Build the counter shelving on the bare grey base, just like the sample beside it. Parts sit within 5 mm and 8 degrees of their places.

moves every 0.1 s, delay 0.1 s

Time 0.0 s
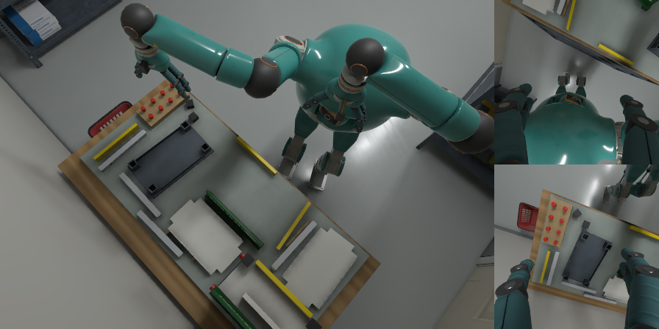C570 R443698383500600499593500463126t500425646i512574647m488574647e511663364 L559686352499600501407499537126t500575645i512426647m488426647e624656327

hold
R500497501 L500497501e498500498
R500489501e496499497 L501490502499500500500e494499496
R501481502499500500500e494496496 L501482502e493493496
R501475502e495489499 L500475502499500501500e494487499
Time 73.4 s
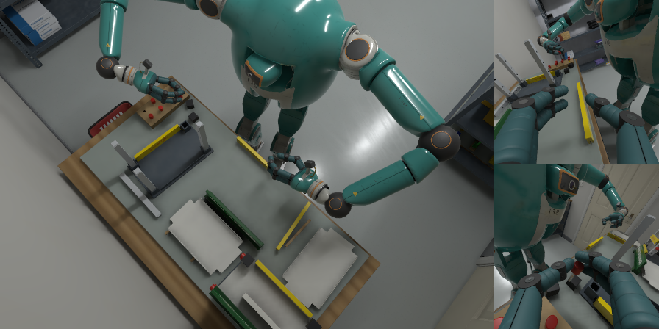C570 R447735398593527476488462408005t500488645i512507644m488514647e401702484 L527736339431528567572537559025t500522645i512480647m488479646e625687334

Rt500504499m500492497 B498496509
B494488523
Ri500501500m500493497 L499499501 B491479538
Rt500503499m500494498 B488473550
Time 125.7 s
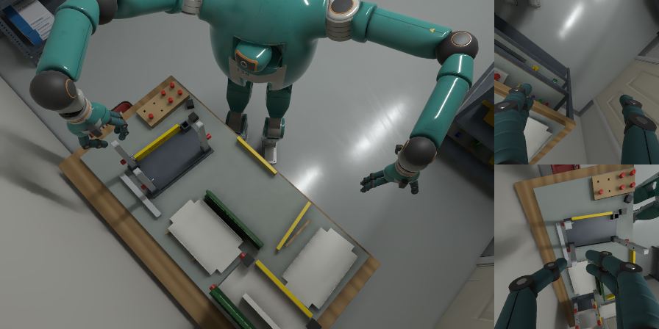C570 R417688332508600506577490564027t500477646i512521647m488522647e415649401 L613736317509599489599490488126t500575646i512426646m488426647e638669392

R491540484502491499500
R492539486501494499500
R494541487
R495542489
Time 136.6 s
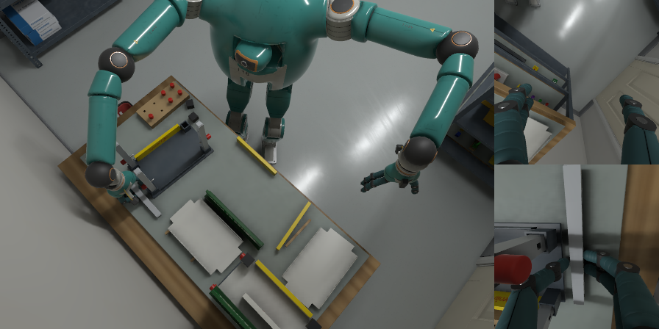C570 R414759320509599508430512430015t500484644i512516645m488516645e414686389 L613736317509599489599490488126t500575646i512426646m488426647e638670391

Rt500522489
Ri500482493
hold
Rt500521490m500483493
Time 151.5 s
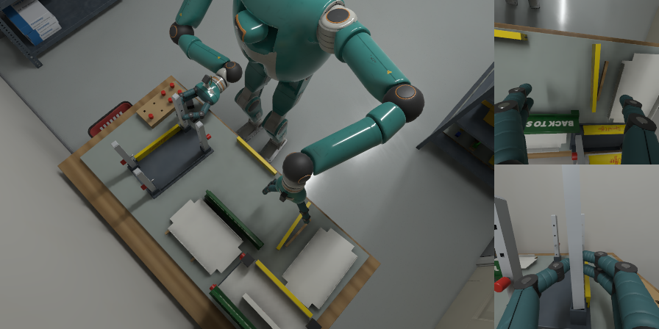C570 R451736379433494426426498568011t500485644i512514645m488514645e441754477 L534736304501599486575490435126t500575646i512426646m488426647e597669351

hold
R500498500501500499500e503503501
R500494500e506505501
R500487500500500500500e507505500
R500481500500499501500e502500498
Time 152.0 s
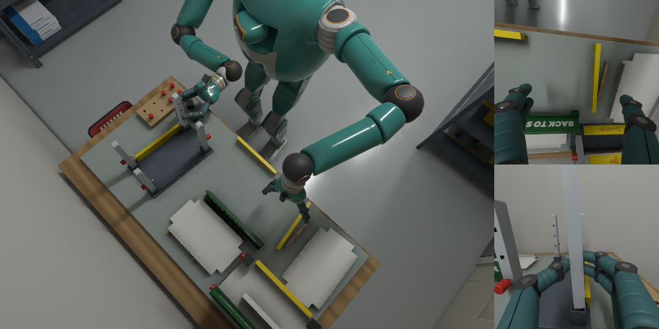C570 R451733379433495426426498568011t500486644i512514645m488514645e443756477 L534736304501599486575490435126t500575646i512426646m488426647e597669351

R499481501505495506500
R498482501511490511500
R498486501517485516500e464475510
R498489501520482520500e456465513
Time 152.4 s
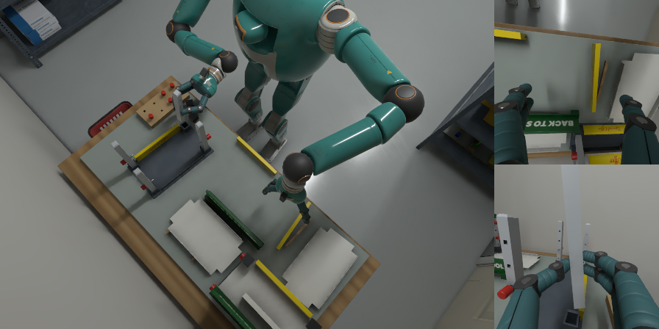C570 R451726379444498417420477555011t500486644i512514645m488514645e433749479 L534736304501599486575490435126t500575646i512426646m488426647e597669351

R498491501521481521500e455457514
R498491500521481521500e457450513
R498491500522481521500e461443512
R497491500522481520500e466438511
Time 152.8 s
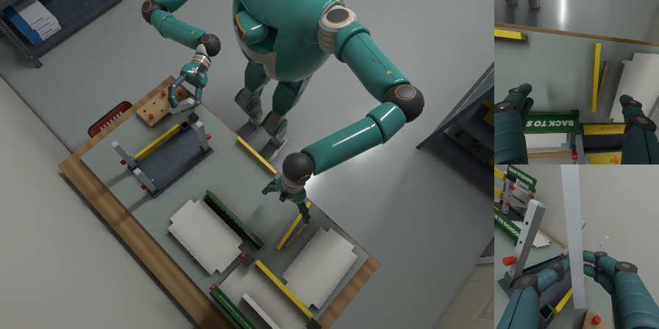C570 R451722379468512406423439518011t500486644i512514645m488514645e415728484 L534736304501599486575490435126t500575646i512426646m488426647e596669351

R498490500522480520500e472434509
R498491500522480521500e479432507
R498491500522481521500e487431505
R498490500522481520500e494432502
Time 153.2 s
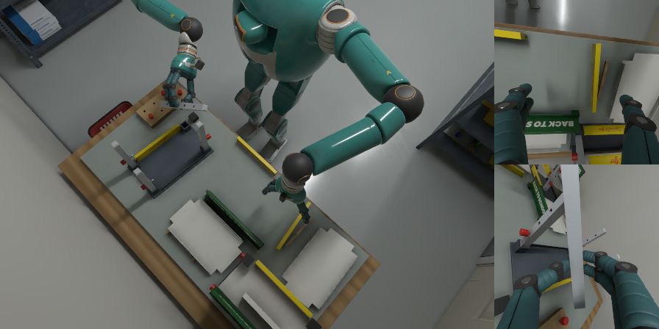C570 R450718379488536408447419475011t500486644i512514645m488514645e406699488 L534736304501599486575490435126t500575646i512426646m488426647e597669351

R499490499522481520500e501435498
R499491499522481520500
R499489499522481521500
R499491499521481521500
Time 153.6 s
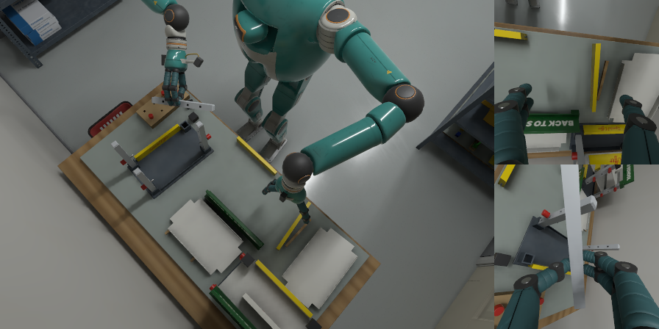C570 R450714379497562422485422439011t500486644i512514645m488514645e408674485 L534736304501599486575490435126t500575646i512426646m488426647e596669351

R500490500513480522500
R500491501504478522500
R499493502493478521500
R499495502485477519500
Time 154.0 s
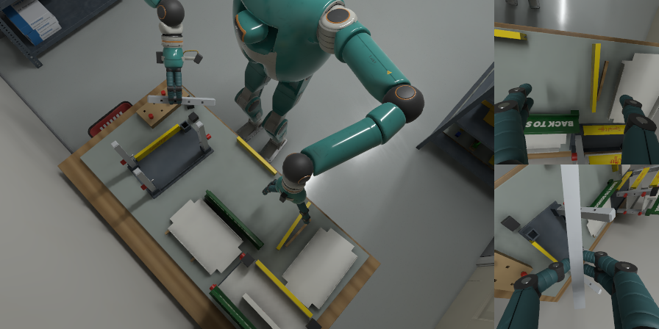C570 R450710379498567426530429436011t500486644i512514645m488514645e410666485 L534736304501599486575490435126t500575646i512426646m488426647e596669351

R498499502481477518500
R498503501479477517500
R499507501479477517500
R498509501480477518500
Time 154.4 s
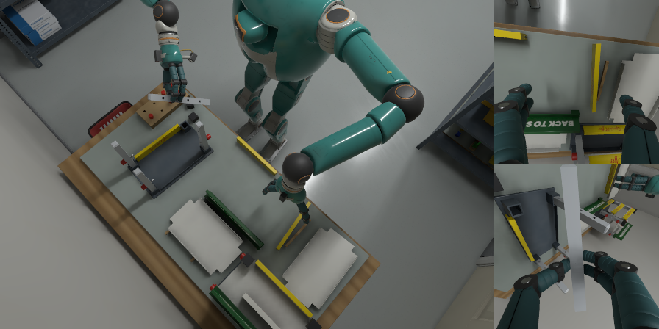C570 R449711379512543411565429474011t500486644i512514645m488514645e405676496 L534736304501599486575490435126t500575646i512426646m488426647e596669351

R499509501480476518500
R498509501479477518500
R498510500479477518500
R498510500480477518500
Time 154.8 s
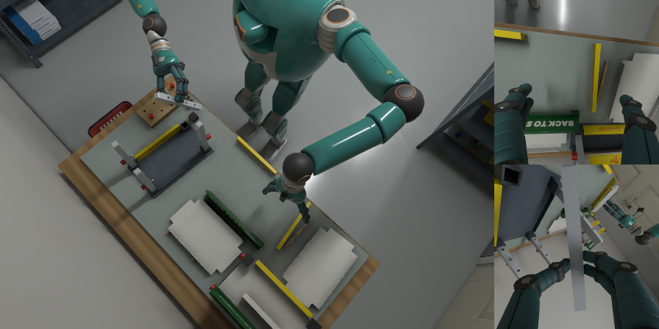C570 R449714380534522409584450520011t500486644i512514645m488514645e403689502 L534736304501599486575490435126t500575646i512426646m488426647e596669351

R499509500480476518500
R499509499480477517500e501527492
R499508499482479515500
R499508500485482513500t500521490m500482492
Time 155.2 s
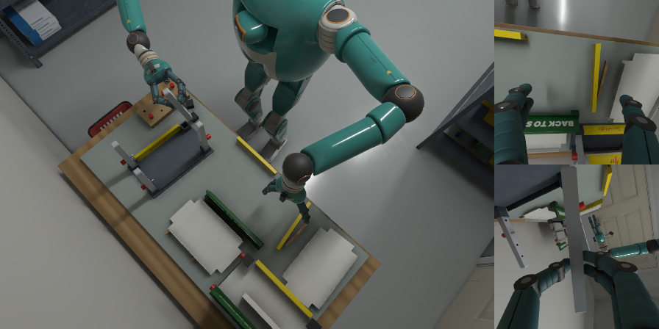C570 R449718380560509420580483558011t500486644i512514645m488514646e404699499 L534736304501599486575490435126t500575646i512426646m488426647e596669351

R500506500489488509500
R501508500494493505500
R501505500497496503500
R500501500499499501500
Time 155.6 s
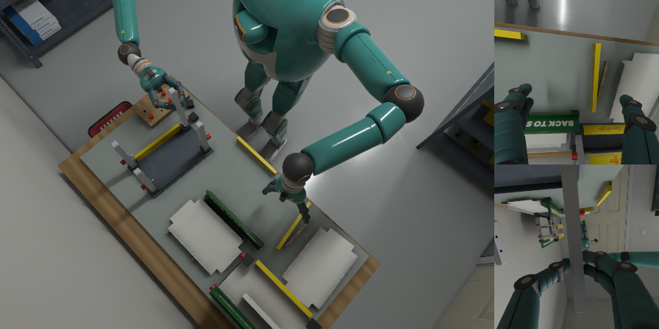C570 R449721380569507428572498569012t500486644i512514645m488514646e405703496 L534736304501599486575490435126t500575646i512426646m488426647e596669351

hold
hold
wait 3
R500501500501499501500
R500502500502499502500
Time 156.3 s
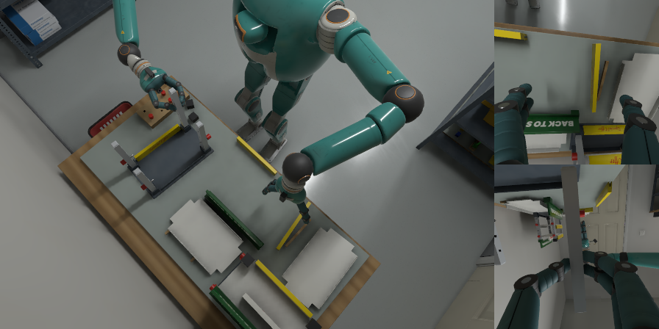C570 R449721380569507428572498569012t500486644i512514645m488514646e405702495 L534736304501599486575490435126t500575646i512426646m488426647e596669351

R501503499504499502500
R501504499504498503500
R501504499503498502500
R501505500
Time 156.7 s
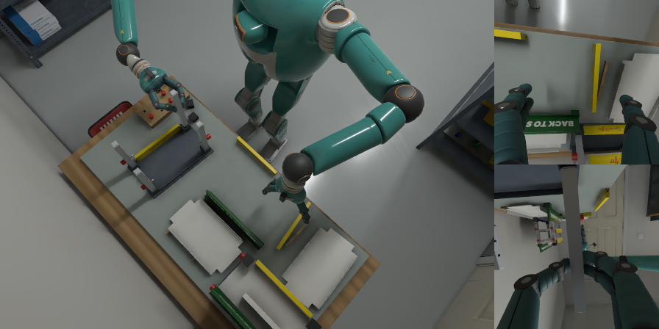C570 R449723379570513430571498571012t500486644i512514645m488514646e405699494 L534736304501599486575490435126t500575646i512426646m488426647e596669351

R500505500
R500505500
R500505500
R500506500
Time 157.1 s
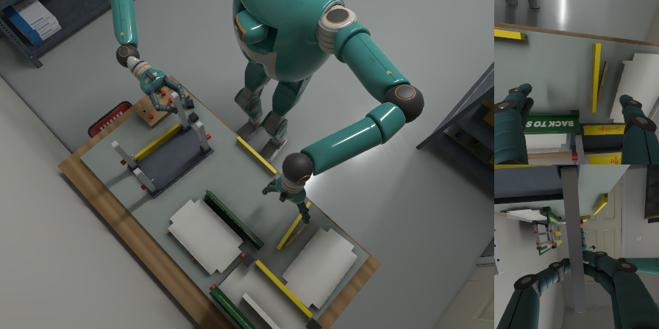C570 R449725379570514430571497571012t500486644i512514645m488514646e405700493 L534736304501599486575490435126t500575646i512426646m488426647e596669351

R500506500
R500505500
R500505500
R501505500
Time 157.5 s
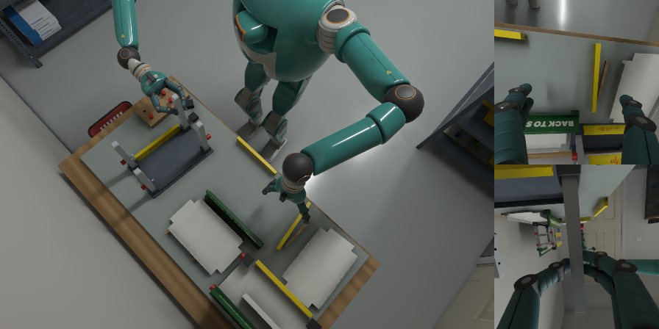C570 R449727379570514430571497571012t500486644i512514645m488514646e405702493 L534736304501599486575490435126t500575646i512426646m488426647e596669351

R501505500
R500505500
R500506500
R500506500
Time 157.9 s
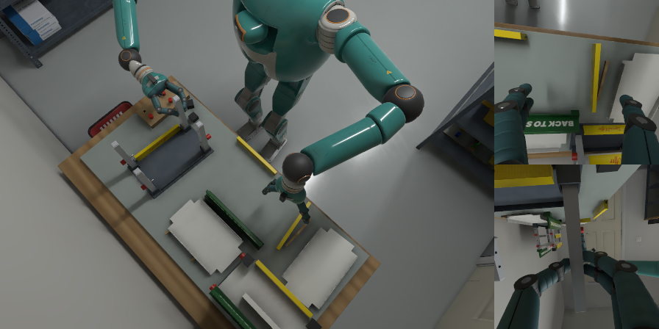C570 R449730379570514430571497571012t500486644i512514645m488514646e405704493 L534736304501599486575490435126t500575646i512426646m488426647e596669351

R500504500
hold
hold
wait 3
Rt500511496i500492497m500490496
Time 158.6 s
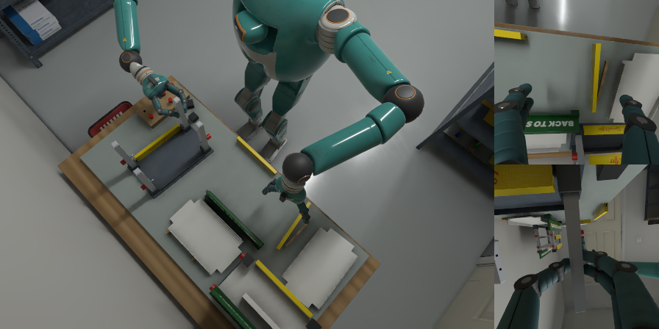C570 R449731379570514430571497571012t500486644i512514645m488514646e405704493 L534736304501599486575490435126t500575646i512426646m488426647e596669351

Rt500500501i500499500m500499500
Rt500499500i500501500m500501500
Rt500498499i500503500m500503500
Rt500498499
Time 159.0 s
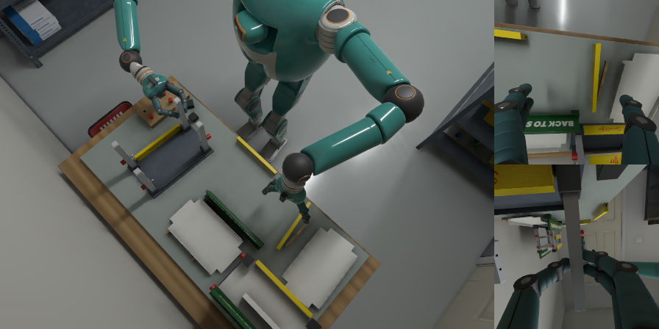C570 R449731379570514430571497571016t500483645i512516645m488517646e405704493 L534736304501599486575490435126t500575646i512426646m488426647e596669351

R499500501
R496500504
R493499507m500501500
R487497513t500498501i500502501m500502500
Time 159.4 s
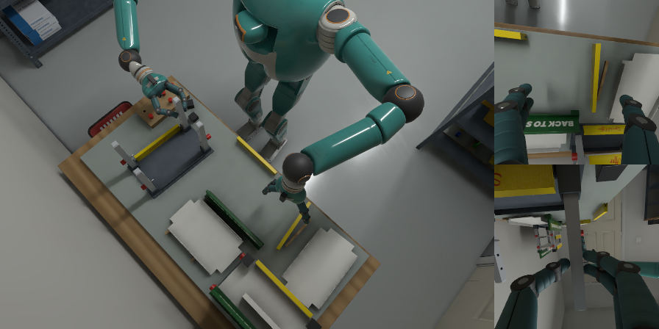C570 R448731381570514430571497571019t500482644i512517645m488518646e405704494 L534736304501599486575490435126t500575646i512426646m488426647e596669351

R483497517502500499500t500497501i500503501m500503500
R484497516511502495500
R487498514520504489500t500498501
R488499512527504486500m500501501
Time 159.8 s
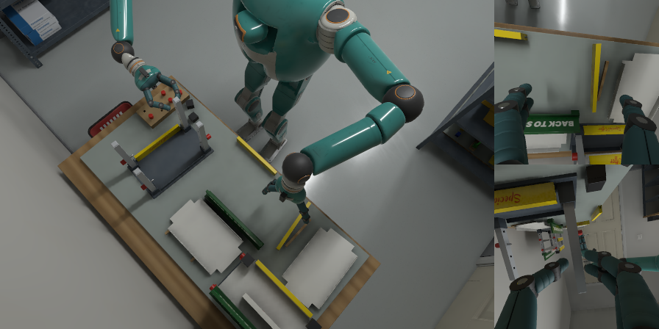C570 R441730388570519431572480567024t500479645i512520646m488521646e404698500 L534736304501599486575490435126t500575646i512426646m488426647e596669351

R488501512530505484500
R488501512531505484500i500501500
R489503513531505483500e502473494
R488503513531505484500
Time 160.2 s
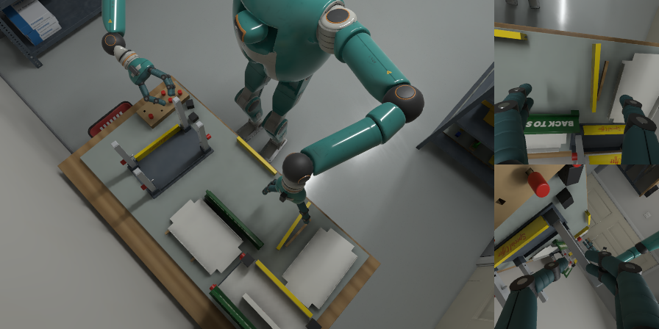C570 R436731393571531437565437543026t500478646i512520646m488521647e404686499 L534736304501599486575490435126t500575646i512426646m488426647e596669351

R488503512531505484500
R489505512532505483500
R489505512531505483500
R489505512531505484500
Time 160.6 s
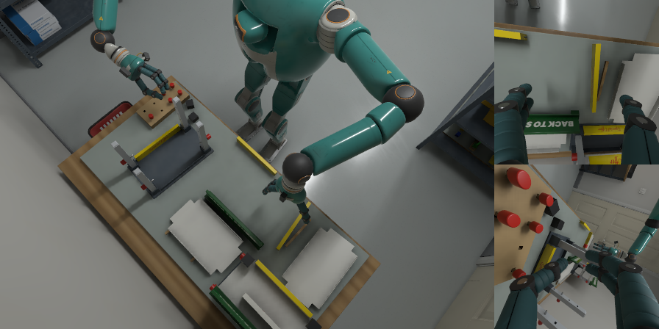C570 R431733399576540449547412502026t500478646i512521646m488521647e405679495 L534736304501599486575490435126t500575646i512426646m488426647e596669351

R490506512531505484500
R490507512531505483500
R491508512531505484500
R491509511531505484500e504504480
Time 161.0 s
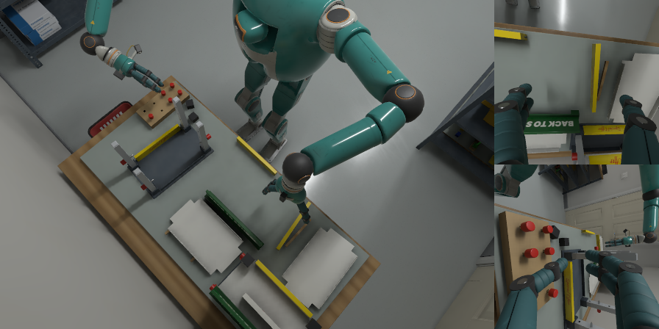C570 R427736405583541461523412458026t500478646i512521646m488521647e406679489 L534736304501599486575490435126t500575646i512426646m488426647e596669351

R491509511531505484500
R493511511531505483500
R494512510530505484500
R496513508527505485500
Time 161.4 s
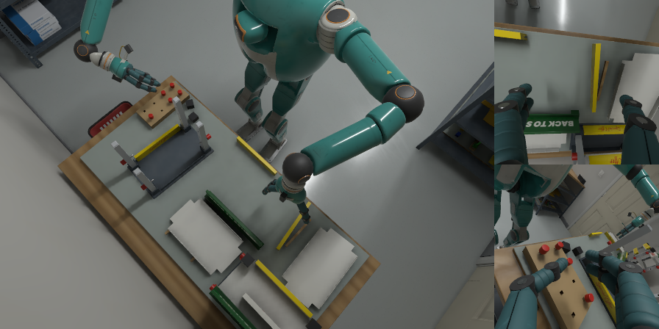C570 R424740410590534472500438422026t500478646i512521646m488521647e408685481 L534736304501599486575490435126t500575646i512426646m488426647e596669351

R498511506523504488500
R501510503517502491500
R502508501511501494500
R501505500505501497500
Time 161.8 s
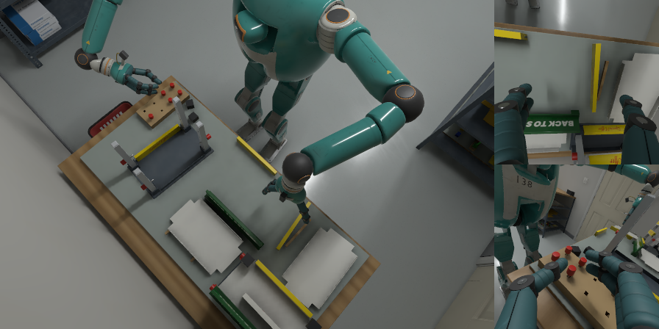C570 R424744411593527477489461408026t500478646i512521646m488521647e409691476 L534736304501599486575490435126t500575646i512426646m488426647e596669351

hold
R500500500
hold
L500500500
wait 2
R503505500
R506509499500500501500
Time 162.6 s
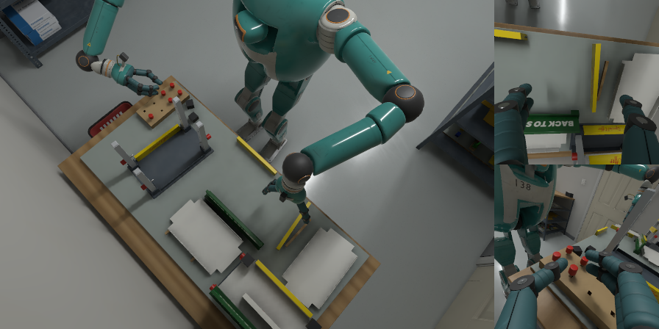C570 R424745411593527477488462408026t500478646i512521646m488521647e409692476 L534736304501599486575490435126t500575646i512426646m488426647e596669351

R508512498499500501500
R508512498
R506511499
R504508500
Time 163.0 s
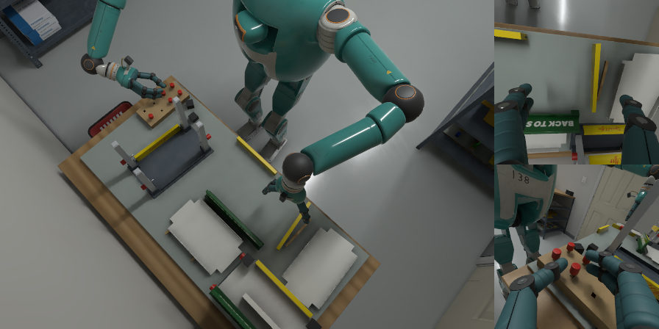C570 R427750411593528476488461408026t500478646i512521646m488521647e409694476 L534736304501599486575490435126t500575646i512426646m488426647e596669351

hold
hold
R500500499
hold
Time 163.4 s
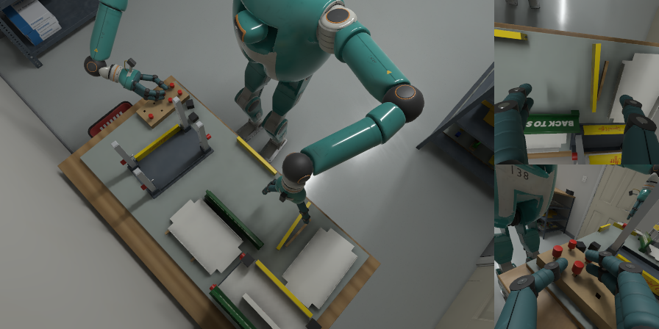C570 R428751411593528476488461408026t500478646i512521646m488521647e409695476 L534736304501599486575490435126t500575646i512426646m488426647e596669351

Rt500505500i500497501m500495500
Ri500491501m500494500
R500500500501500500500t500505500i500496500m500494500
Rt500505500i500494500m500494500
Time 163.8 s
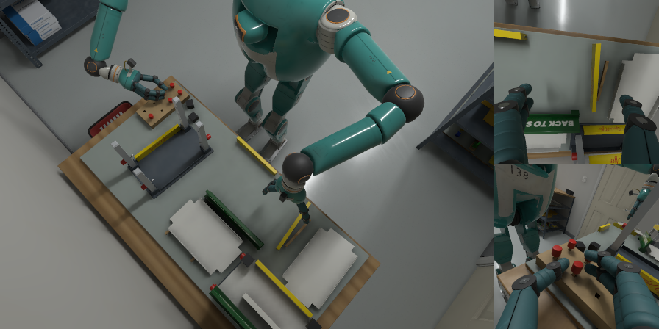C570 R428752410593528476488462408017t500482646i512516647m488517647e410695476 L534736304501599486575490435126t500575646i512426646m488426647e596669351

R500500500500500500500t500503499i500497499m500497499
Rt500506498i500494498m500495498
Rt500509496i500493497m500493497
Rt500509496i500493497m500492497
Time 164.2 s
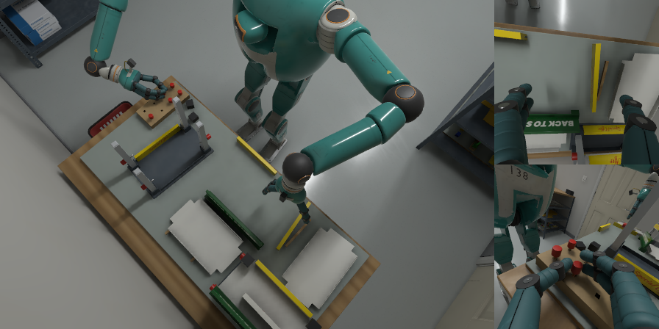C570 R428752410593528477488462408009t500487645i512511646m488514646e410695476 L534736304501599486575490435126t500575646i512426646m488426647e596669351

R500498500
R500494500t500508497i500496499m500490496
R500489500
R500480500m500489496e499482503
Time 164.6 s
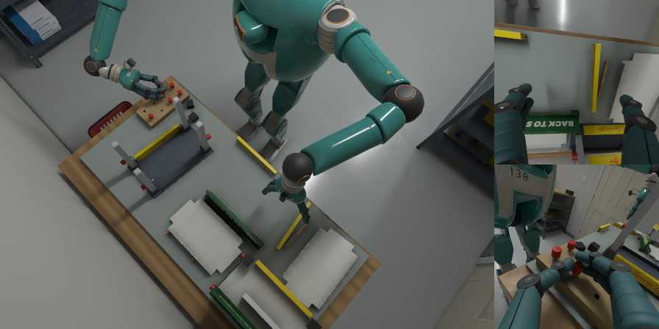C570 R428750410593528477488462408003t500489644i512505643m488514646e409693476 L534736304501599486575490435126t500575646i512426646m488426647e596669351

R500471499499499502500
R506467497498493512500
R514470494498486523500t500506498i500501501m500490497
R521474491497482529500e513448492
